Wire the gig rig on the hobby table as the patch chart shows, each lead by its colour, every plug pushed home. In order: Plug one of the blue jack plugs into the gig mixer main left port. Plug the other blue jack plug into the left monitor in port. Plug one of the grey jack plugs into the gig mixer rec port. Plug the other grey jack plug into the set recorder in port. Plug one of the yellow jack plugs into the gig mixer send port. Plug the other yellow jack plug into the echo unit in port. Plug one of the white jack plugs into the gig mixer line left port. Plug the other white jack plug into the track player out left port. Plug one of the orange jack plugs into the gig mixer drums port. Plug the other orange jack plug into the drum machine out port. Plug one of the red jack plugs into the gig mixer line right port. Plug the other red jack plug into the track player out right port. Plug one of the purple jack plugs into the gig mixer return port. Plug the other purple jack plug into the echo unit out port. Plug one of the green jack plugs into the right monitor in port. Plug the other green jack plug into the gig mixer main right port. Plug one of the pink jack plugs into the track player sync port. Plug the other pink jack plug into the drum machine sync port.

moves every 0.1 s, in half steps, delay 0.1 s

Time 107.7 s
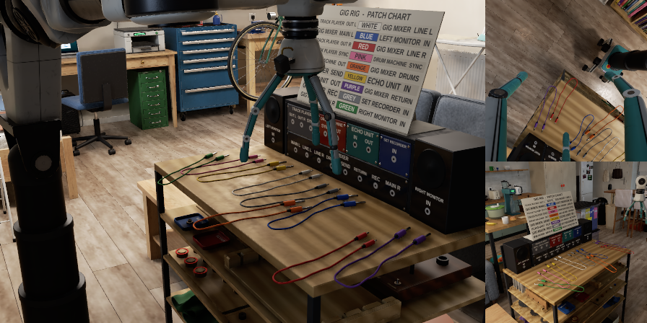C518 R525574485500600500443500582175t500404700i583548700m417548700e481498408

R496496502
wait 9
Rt500506500i495497500m505497500
Rt500512500i490494500m510494500
Rt500512500i490494500m510494500
Rt500511500i491495500m509495500
Rt500511500i490495500m510495500
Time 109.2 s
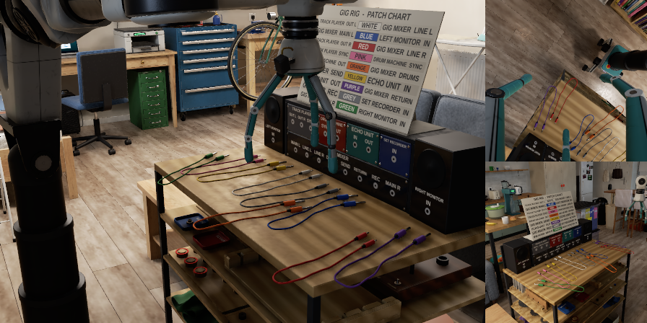C518 R525574485500600500443500582154t500417700i572542700m428542700e481498408

Rt500511500i491495500m509495500
Rt500511500i491495500m509495500
Rt500511500i491494500m509494500
Rt500511500i491494500m509494500
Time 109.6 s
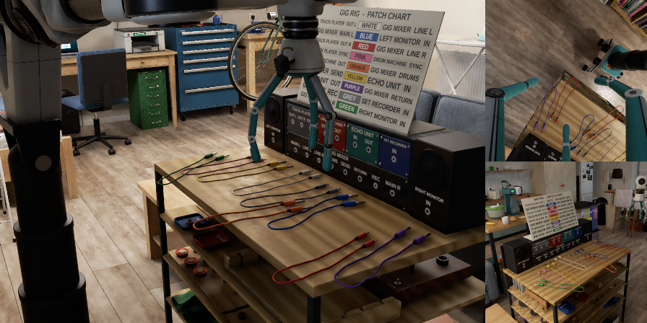C518 R525574485500600500443500582123t500433700i559534700m441534700e481498408

Rt500511500i490494500m510494500
Rt500511500i490495500m510495500
Rt500511500i490495500m510495500
Rt500512500i490494500m510494500
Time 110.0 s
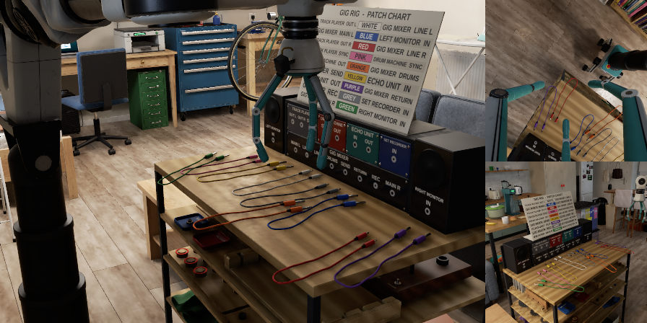C518 R525574485500600500443500582097t500446700i548528700m452528700e481498408

Rt500512494i490494499m510494499
Rt500512483i490494489m510494489
Rt500512471i490494478m510494478
Rt500511476i490494471m510494471
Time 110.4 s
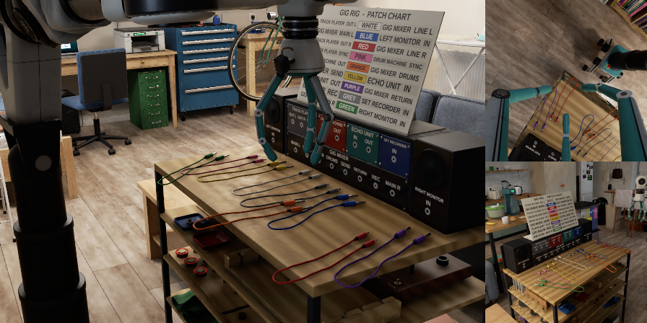C518 R525574485500600500443500582063t500463687i533519693m467519693e481498408

Rt500511486i491495479m509495479
Rt500510496i491495490m509495490
Rt500510499i492495498m508495498
Rt500505500i490494500m510494500
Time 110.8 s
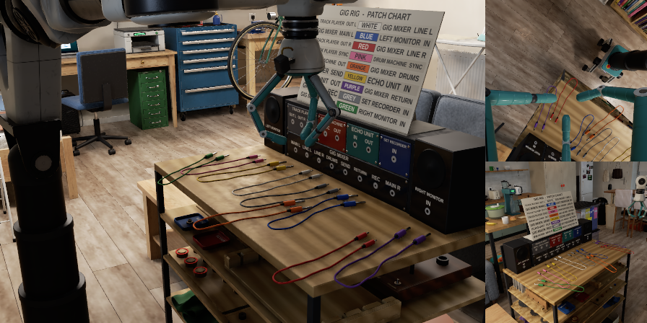C518 R525574485500600500443500582031t500480667i520511667m480511667e481498408

Rt500505500i496498500m504498500
Rt500504500i496498500m504498500
Rt500505498i496498498m504498498
Rt500501500i498499500m502499500
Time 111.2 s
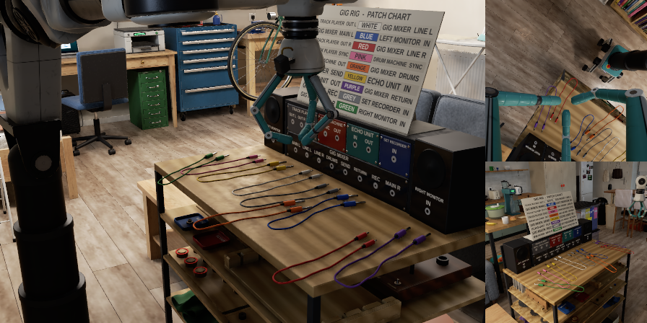C518 R525574485500600500443500582017t500486667i513508667m487508667e481498408

Rt500503498i496498498m504498498
Rt500499501i501500501m499500501
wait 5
R496496505
hold
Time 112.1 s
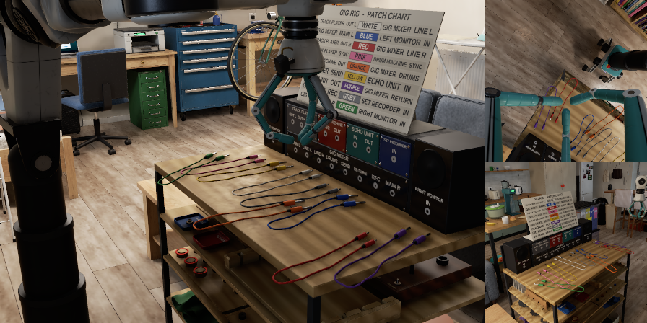C518 R525574485500600500443500582016t500486667i512507667m488507667e481498408

hold
hold
R496496502
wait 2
B502506498
B506517496
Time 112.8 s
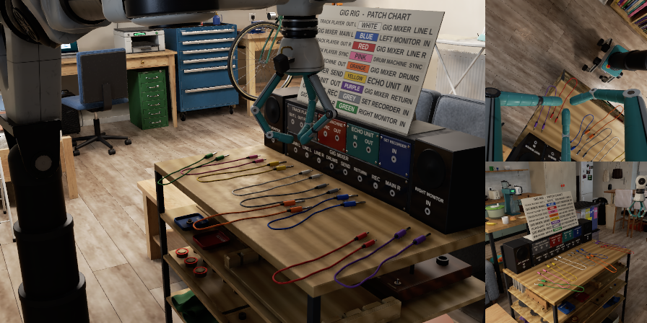C518 R525574485500600500443500582016t500486667i512507667m488507667e480498409

B511530493
B514542490
B517551488
B520556487
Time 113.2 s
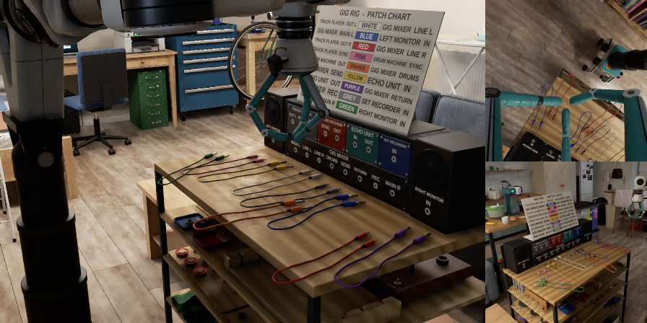C518 R519574498500600501446500584016t500486667i512507667m488507667e473500424

B521559486
R500500504 B521559486
B521556486
B519551487
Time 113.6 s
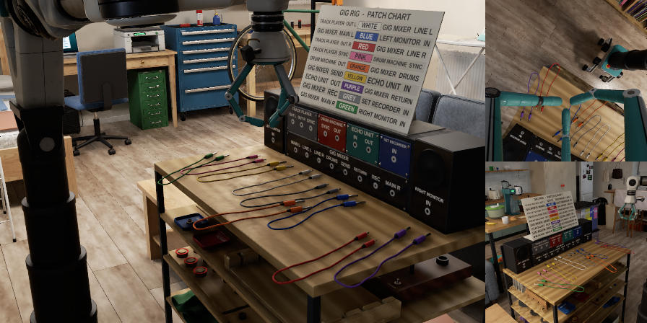C518 R510573521500600500449500586016t500486667i512507667m488507667e462499447

B516545489
B513536491
R501500493 B509525494
B505513497
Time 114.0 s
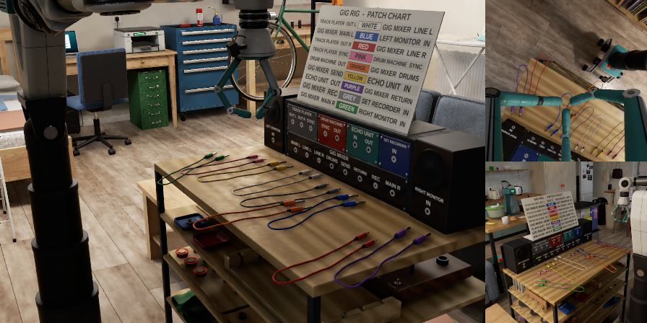C518 R506573535500600500452500588016t500486667i512507667m488507667e454497461

hold
hold
hold
hold
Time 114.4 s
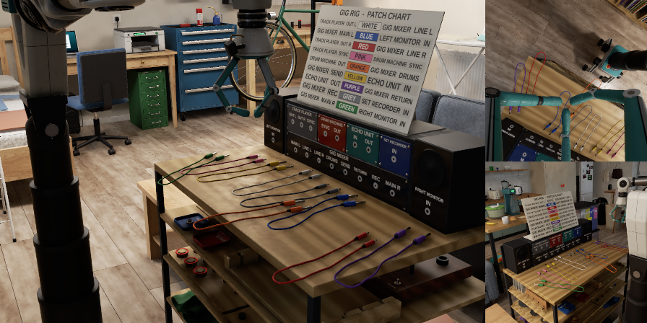C518 R506574534500600500452500588016t500486667i512507667m488507667e454497462

R493494508
hold
hold
hold
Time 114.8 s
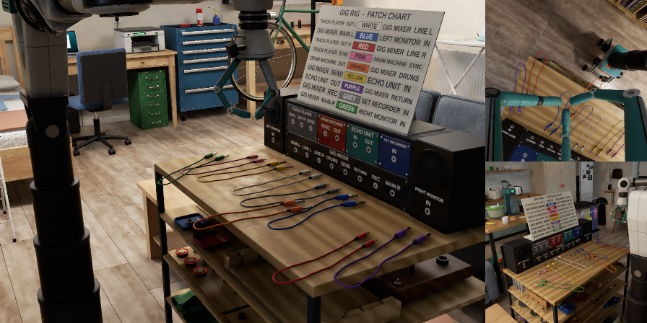C518 R506574534500600500452500588016t500486667i512507667m488507667e454498462

hold
hold
hold
R496506502e495496498
